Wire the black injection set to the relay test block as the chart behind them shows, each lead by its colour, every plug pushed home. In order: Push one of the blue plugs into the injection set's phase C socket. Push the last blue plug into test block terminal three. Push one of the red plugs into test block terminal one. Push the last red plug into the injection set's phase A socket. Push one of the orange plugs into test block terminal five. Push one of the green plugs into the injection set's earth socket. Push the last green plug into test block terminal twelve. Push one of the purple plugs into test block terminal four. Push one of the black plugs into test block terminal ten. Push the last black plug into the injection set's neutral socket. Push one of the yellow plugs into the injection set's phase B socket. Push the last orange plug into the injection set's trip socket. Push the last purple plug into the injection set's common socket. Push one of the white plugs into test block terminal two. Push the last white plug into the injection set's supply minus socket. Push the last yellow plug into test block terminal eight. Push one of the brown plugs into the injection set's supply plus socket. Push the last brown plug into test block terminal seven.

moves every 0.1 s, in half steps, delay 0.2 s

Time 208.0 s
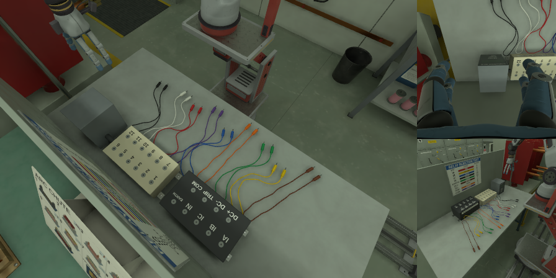C563 R398627397500600500578500437126t518426647i518574647m482574647r482426647e461504435

hold
R502494502
R505482505e507486509
R505470505e508478513
R502466502e506480513
R493482493
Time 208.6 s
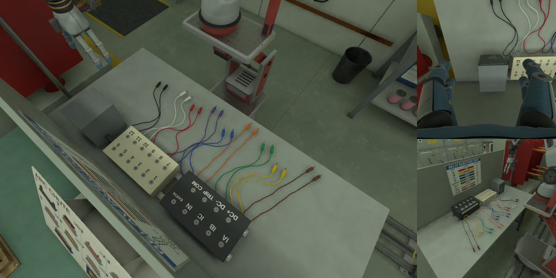C563 R399623398501600500578500437126t518426647i518574647m482574647r482426647e462501437

R493496493
hold
hold
hold
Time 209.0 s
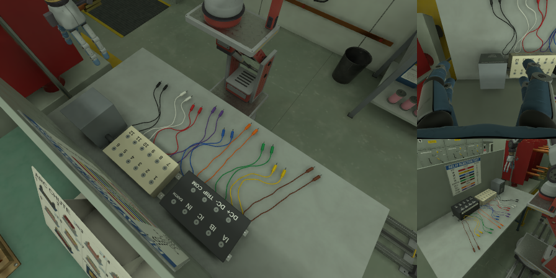C563 R398621397501600500578500437126t518426647i518574647m482574647r482426647e462501437

R500500500500502500500
R502500498500508500500t500504500i500496500m500496500r500504500
R504502499500516500500t500507500i500493500m500493500r500507500
R513506496500526500500t500510500i500490500m500490500r500510500
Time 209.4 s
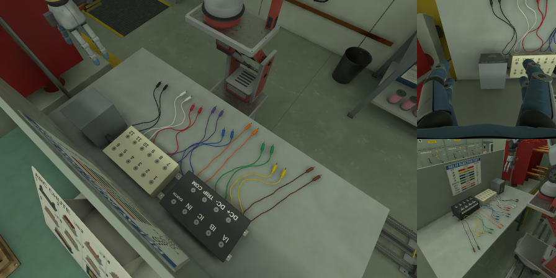C563 R398621397500600500577500436126t518426647i518574647m482574647r482426647e462501437

R521508493500534500500t500510500i500490500m500490500r500510500
R530512490500538500500t500508500i500490500m500490500r500510500
R534514489500538500500t500506500i500490500m500490500r500510500
R540518488500538500500t500505500i500489500m500489500r500511500
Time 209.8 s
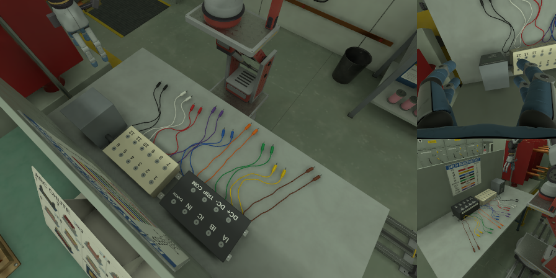C563 R401622396500600500562500422107t518439647i518561647m482561647r482439647e463500436

R544520486500538500500t500506500i500489500m500489500r500511500
R549522485500538500500t500507500i500489500m500489500r500511500
R551522483500538500500t500508500i500489500m500489500r500511500
R555524482500538500500t500508500i500489500m500489500r500511500
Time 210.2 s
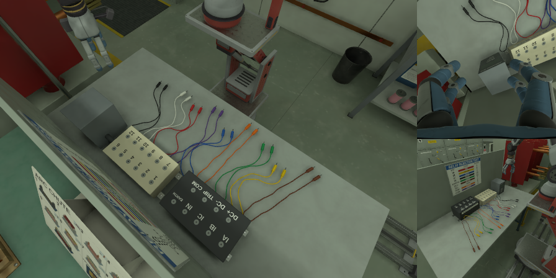C563 R411627393500600501535501406083t518447647i518547647m482547647r482453647e467499434

R557526482498538500500t500508500i500489500m500489500r500511500
R559526480498538500500t500508500i500489500m500489500r500511500
R561526481500538500500t500508500i500495500m500495500r500505500
R566530479500538500500t500509500i500494500m500494500r500506500
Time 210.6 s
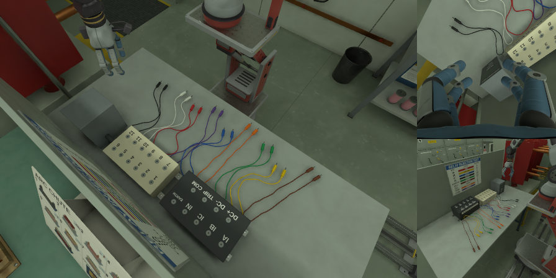C563 R423632390500600500508500400060t518458647i518534647m482534647r482466647e470498431

R568530478500540500500t500510500
R570532478498540498500t500503499i500494498m500494498r500506498
R570532478498538498500t500515496i500477493m500477493r500523493
R572534476500538500500t500503500i500500499m500500499r500500499
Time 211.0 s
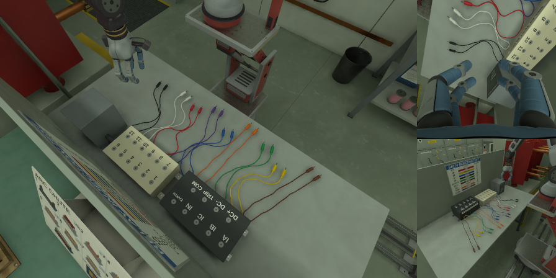C563 R435637386500600501483501401045t518468647i518529647m482529647r482471647e474499427

R574536475500538500500t500505500i500497500m500497500r500503500
R578538475500538500500t500497502i500511503m500511503r500489503
R578538475498538500500
R581538473498538500500
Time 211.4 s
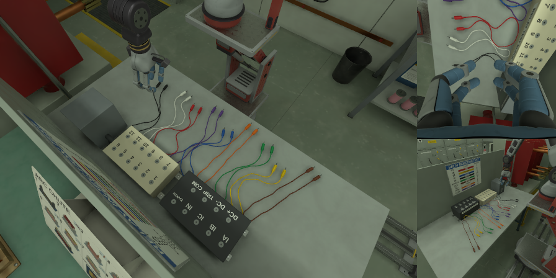C563 R451645381500600501457500410031t518474646i518521645m482521645r482479645e478500421

R580540475498540498500
R583540474500540498500
R583542474500538500500
R585542472498538500500
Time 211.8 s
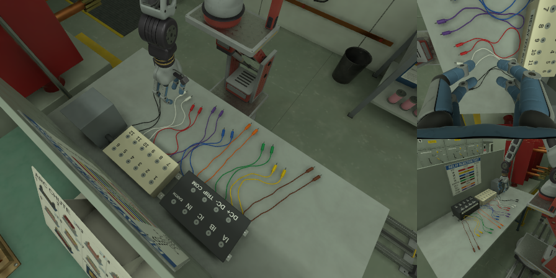C563 R470654375500600501431500428039t518472647i518527646m482527646r482473646e486504409

R585544474498538498500
R583544474498540498500
R583546474500540500500
R581544473500538500500
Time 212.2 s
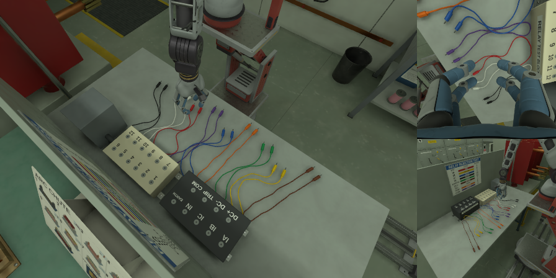C563 R487663370500600500414500449039t518472647i518527646m482527646r482473646e495510399

R579544473498538498500
R576546475498538498500
R574546477500538500500
R570546478500538500500
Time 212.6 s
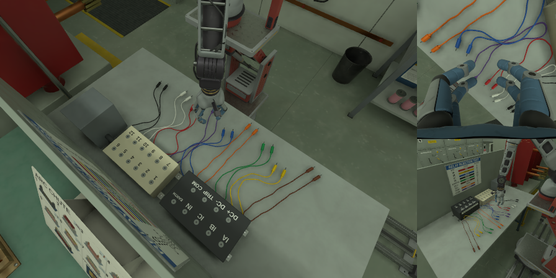C563 R504672365500600500403500475039t518472647i518527646m482527646r482473646e506518389

R566546479498540500500
R561548481498540498500
R555546484498538498500
R540540488500532500500
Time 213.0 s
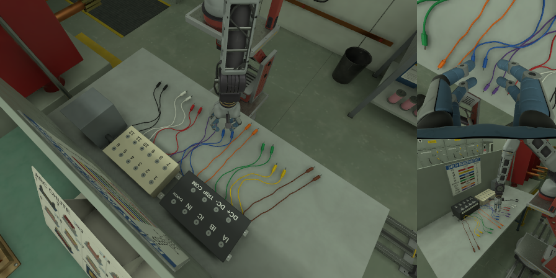C563 R518682360500600500400500503039t518472647i518527646m482527646r482473646e517527382

R528532490500524500500
R517528494
R510524497
R506514499
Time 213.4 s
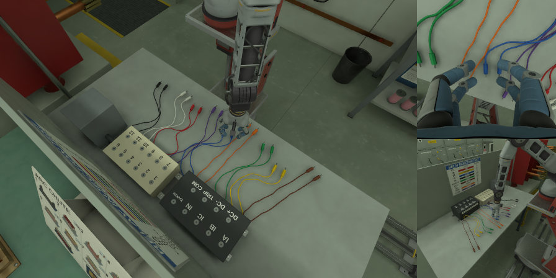C563 R524690358500600500402500521039t518472647i518527646m482527646r482473646e522534378

hold
R500500500
hold
hold
hold
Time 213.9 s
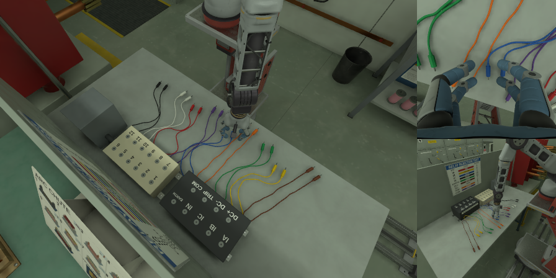C563 R525691358500600500402500520039t518472647i518527646m482527646r482473646e523536377

R496520497t500504500i500497500m500497500r500503500
R494538497t500508500i500493500m500493500r500507500
R494538497t500506500i500490500m500490500r500510500
R498526500t500506500i500495500m500495500r500505500
R500520500t500505500i500495500m500495500r500505500
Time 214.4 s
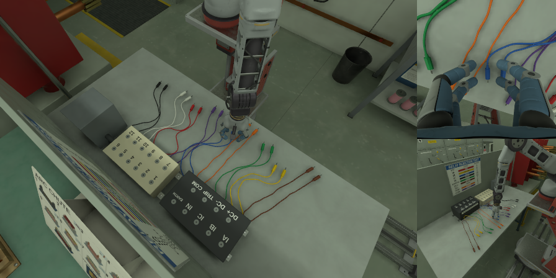C563 R524697358500600500402500520029t518478647i518523646m482523646r482477646e523541374

R500518500t500505498i500494498m500494498r500506498
R500516500t500513495i500481493m500481493r500519493
R500516500t500501500i500500501m500500501r500500501
R500518500t500505499i500494498m500494498r500506498
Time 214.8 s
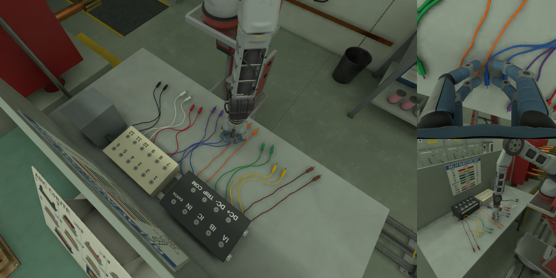C563 R524701358500600500402500520015t518485646i518515645m482515645r482485645e523545372

R500520500t500494503i500509504m500509504r500491504
R500520500i500506502m500507503r500493503
R500520500i500507503m500508503r500492503
R500520500t500495502i500508503
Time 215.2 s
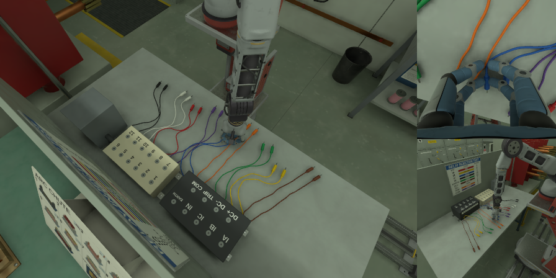C563 R524703358500600500402500520006t518489645i518510644m482512645r482488645e523547371

Rt500494502m500508503r500492503
Rt500493502i500508502r500491503
Rt500492503i500509503m500509504
R500520500t500497503i500504503m500507503r500493503
Rt500501502i500499502m500504502r500496502
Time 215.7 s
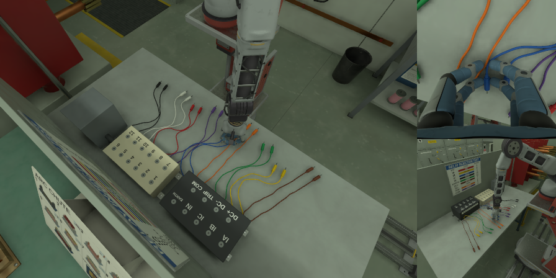C563 R524704358500600500402500520010t518488645i518513645m482513645r482487645e523547371

Rt500502502i500498502
Rt500503501i500497501m500503501r500497501
Rt500504501i500496501
Rt501504500
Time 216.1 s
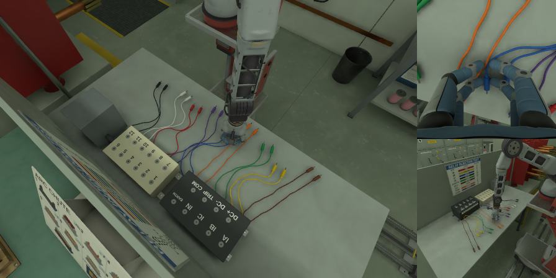C563 R524703357500600499402500520008t518489646i518513646m482514646r482486646e523547371

Rt501504500i500496500r500498501
Rt501504500i500496500
Rt500504500r500498501
Ri500496500
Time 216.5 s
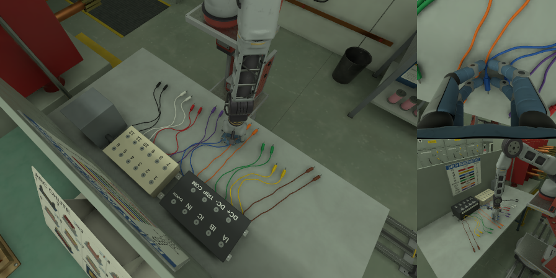C563 R524703357500600499402500520002t518492646i518510646m482515645r482485646e523547371

Rt500504500
Ri500496500
Rt501505500i500495500
hold
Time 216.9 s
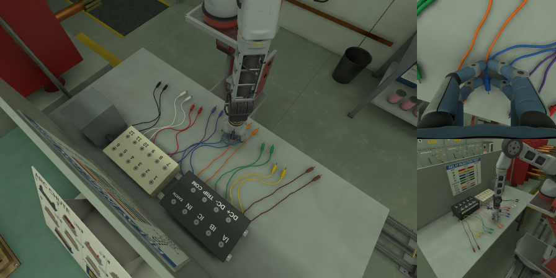C563 R524703357500600499402500520001t518493647i518509646m482515646r482485646e523547371

Rt501505500
Rt501506500i500494500
hold
Rt501502499i500493499
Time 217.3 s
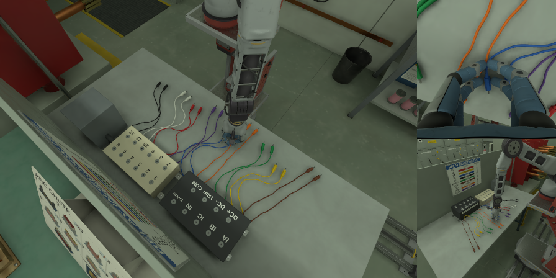C563 R524703357500600498402501520000t518494647i518509647m482516646r482484646e523547372

Rt501510496i500488495m500490497r500510497
Rt501523487i500469482m500471486r500529486
Rt500534477i500457466m500458472r500542472
Rt500535474i500454461m500458468r500542468
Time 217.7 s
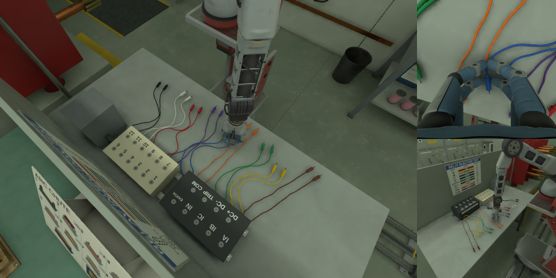C563 R524703357500600498402501520000t518495647i518507647m482513645r482488645e523547371

Rm500459469r500541469
hold
hold
hold
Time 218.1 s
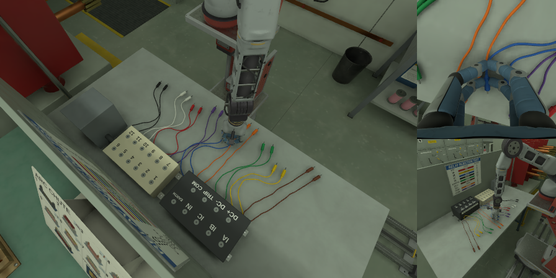C563 R524703357500600498402500520000t518497646i518507646m482511644r482490644e523547371

hold
R499510504
R498496502
R498474498
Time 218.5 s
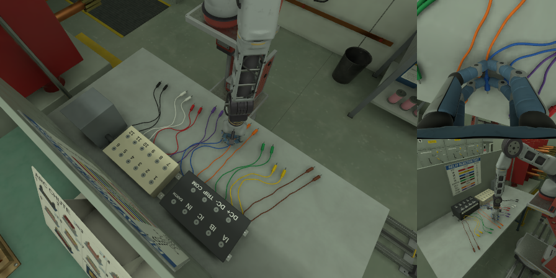C563 R524703357500600498402500520000t518497646i518507646m482511644r482490644e523547371

R497448490
R496422473496502499500
R494406459492502499500
R489402448484500500500
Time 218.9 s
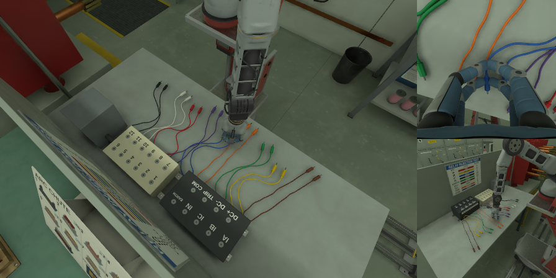C563 R524696356500600499402500520000t518498646i518507646m482511644r482490644e522538375

R487408437474498500500
R482416429466498499500t500532476
R481424424464498499500
R479434424462498500500
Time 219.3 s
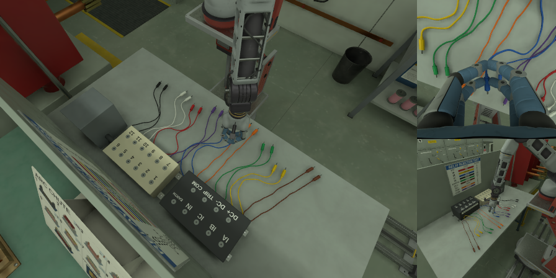C563 R522677344501599485402504520000t518498646i518507646m482511644r482490644e519523385

R477442422459498502500
R473448423459498502500
R475456426461498502500
R474462427461498504500
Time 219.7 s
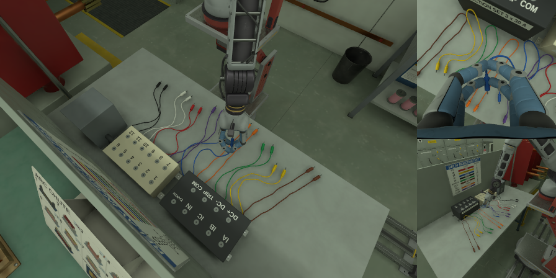C563 R517663327501591458402509517000t518498646i518507646m482511644r482490644e515518389

R472470427459500504500
R472474429459500506500
R474480431460500508500
R474484440464504513500
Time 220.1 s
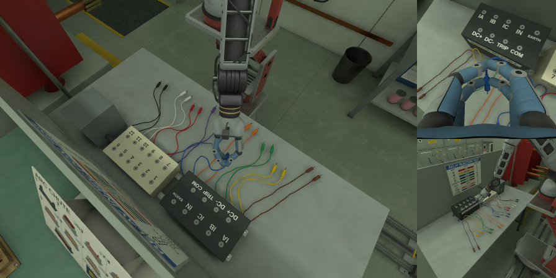C563 R512655311500576435401511513000t518498646i518507646m482511644r482490644e512520387

R478490446467510519500
R481494451470516524500
R481498453470518524500
R479500452471520520500
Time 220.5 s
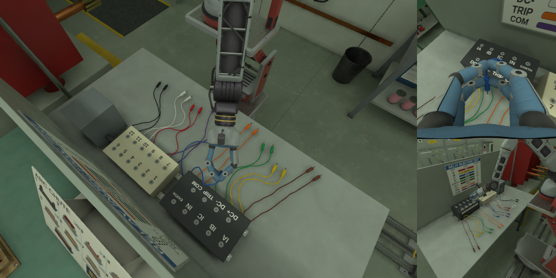C563 R507651298490557418401504515000t518498646i518507646m482511644r482490644e514528381

R478502454471520518500
R480506455471522518500
R478510454471524516500
R478514454472526514500
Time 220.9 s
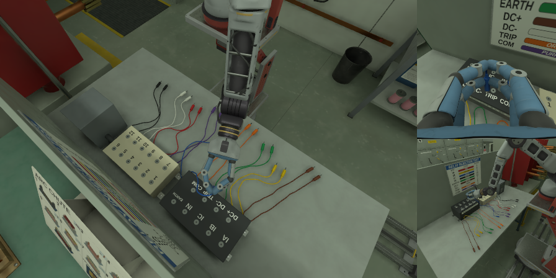C563 R502650288471536411404494529000t518498646i518507646m482511644r482490644e519540374

R478516456472528512500
R478524458472528510500
R478528460473528506500
R482532469477524505500
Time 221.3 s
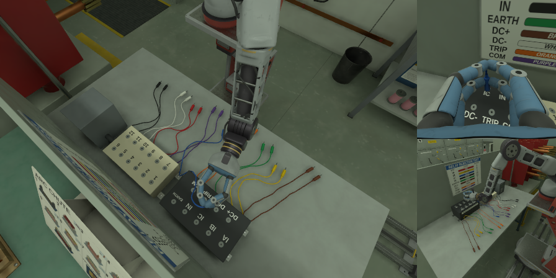C563 R496653278452515414412493547000t518498646i518507646m482511644r482490644e524558367

R487530478481520503500
R490530484488512502500
R494526489
R497518495
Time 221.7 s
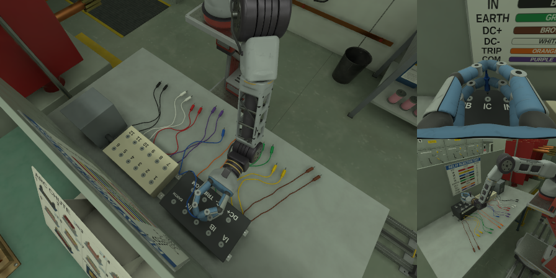C563 R493658273439502421421499561000t518498646i518507646m482511644r482490644e526572365

R498510498500500500500
R500506500
hold
R500500500
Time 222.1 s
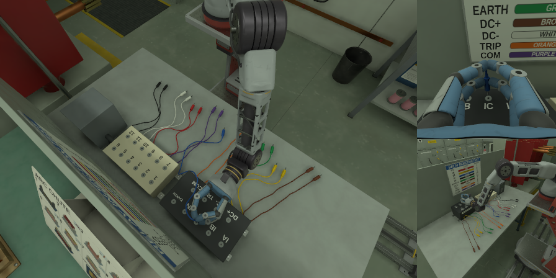C563 R492662271437500422422500563000t518498646i518507646m482511644r482490644e526578364

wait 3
R498502500500500498500
R494506497498500498500
R492508497496500497500
R494510497
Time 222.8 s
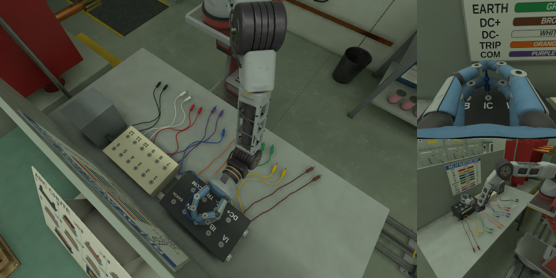C563 R491662271438500422422500562000t518498646i518507646m482511644r482490644e526579364

R498510500
R500512500500500498500
R500512500
R500512500
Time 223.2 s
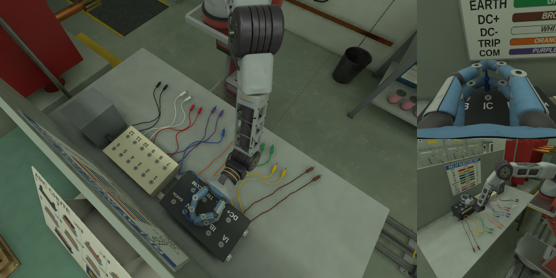C563 R490664271438499422422502562000t518498646i518507646m482511644r482490644e525580363

R500514500
R500512502
R502510502
R503512505
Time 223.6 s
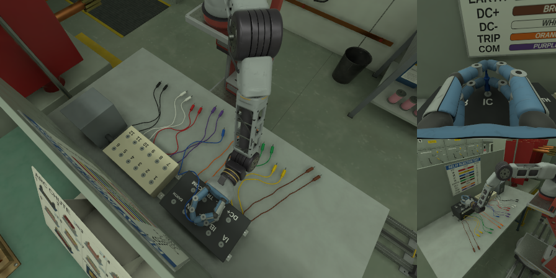C563 R490667271437500422422503563000t518498646i518507646m482511644r482490644e525583363

R504516503
R502518502
R502518502
R502520502
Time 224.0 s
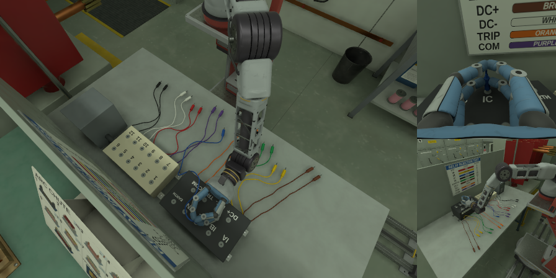C563 R491668271437499422422503563000t518498646i518507646m482511644r482490644e525585363

R502522502
hold
R502514502
hold
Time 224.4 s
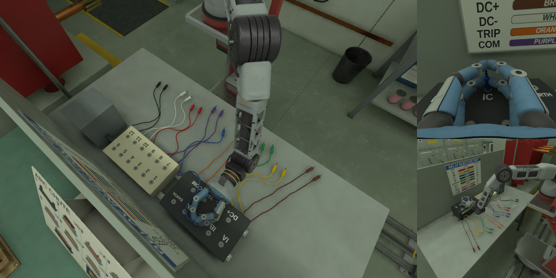C563 R491670271437499422422503563000t518498646i518507646m482511644r482490644e525586363

hold
R500510502t500528479i500459467m500463474r500536474
R500508502t500508492i500480487m500481490r500518490
R500504502t500484500i500509499m500507501r500492501
R500502500t500475501i500521501m500517502r500482502
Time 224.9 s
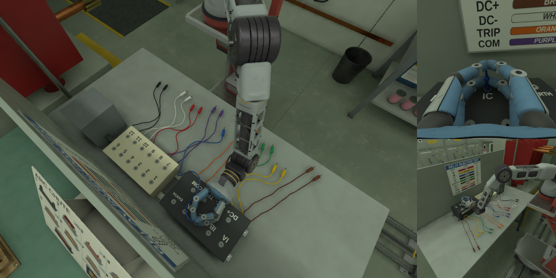C563 R491670271437499422422503563000t518497645i518506646m482511645r482490644e525586363

R502500502i500526502m500519502r500480502
R505498507i500522502r500486502
R517496521500498500500i500515500m500505500r500495500
R529494537502494500500i500510500r500501500
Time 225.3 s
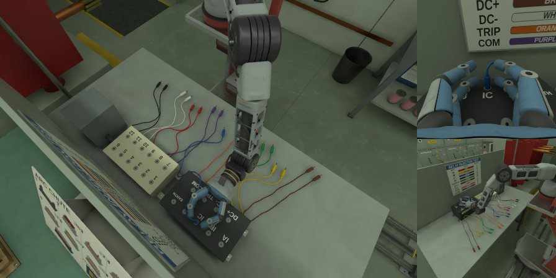C563 R491670272438500422422503562038t518473646i518527646m482528647r482472646e526585363

R541484552508486501500i500502500m500499500r500501500
R542480561516478500500i500495500
R536476558522472499500i500493500
R529476551525472498500m500499500
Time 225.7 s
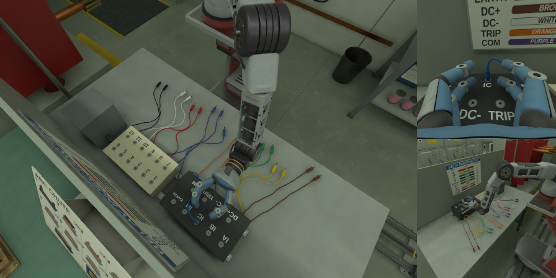C563 R499667282445504416416499555046t518472646i518534646m482529646r482472646e529575365

R523478548527474494500
R520480545529474492500
R516480545530474490500
R514482542530476488500
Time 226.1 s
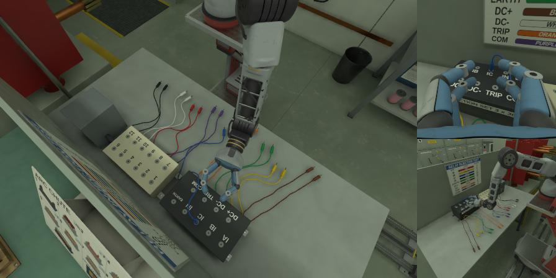C563 R505663292463523410407493537041t518472646i518529646m482528646r482472647e526556368

R512486542530478486500
R512488542531478484500
R510490544531480482500
R508490544531482480500
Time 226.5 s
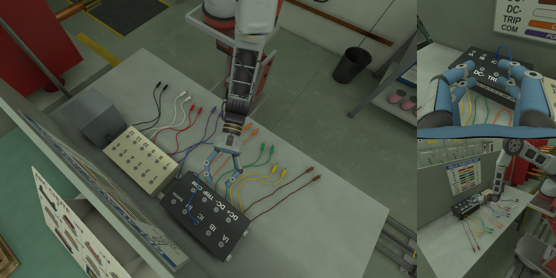C563 R508661301481544412402496520041t518472646i518529646m482528646r482472647e519540374

R508494544531486480500
R507496546533488481500
R507500552537494485500
R508502558538500491500
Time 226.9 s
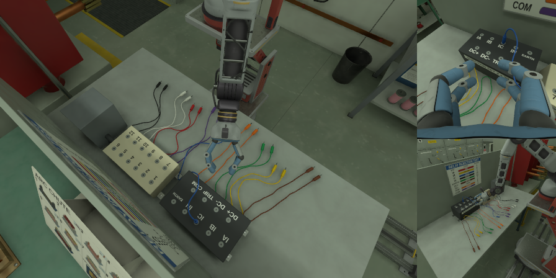C563 R511660311497564423401506509041t518472646i518529646m482528646r482472647e513528381

R509508560539502496500
R509512562541502496500
R507518566541502496500
R508524568541502496500
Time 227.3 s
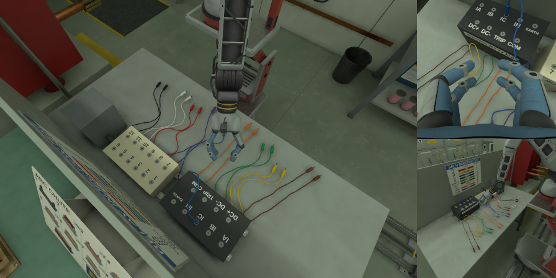C563 R512662323499580441401508512041t518472646i518529646m482528646r482472647e513521386

R506532570541504498500
R506538570541504498500
R506548572541504498500
R504558571540502500500
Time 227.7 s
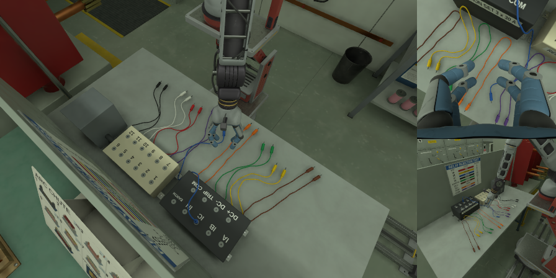C563 R513667338500594466401506516041t518472646i518529646m482528646r482472647e513518389

R504572571538502500500
R505582565535504499500
R503580549522502499500
R502566529
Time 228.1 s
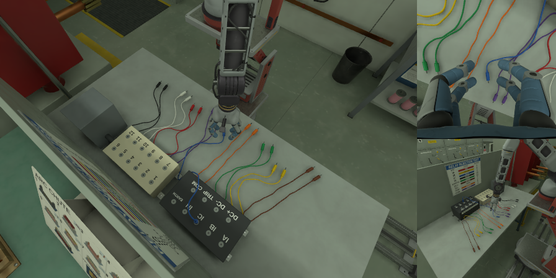C563 R514681354500600493402501519041t518472646i518529646m482528646r482472647e514525384

R500548514502500500500
R499532506
R500516502
R500506500
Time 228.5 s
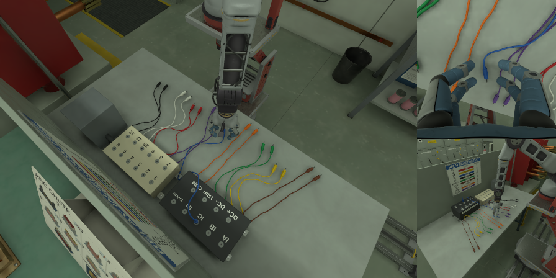C563 R514694360500600500402500520041t518472646i518529646m482528646r482472647e514538375

hold
hold
hold
R508508501500488500500t500503500i500497500m500497500r500503500
R514518502500478500500t500504500i500494500m500495500r500505500
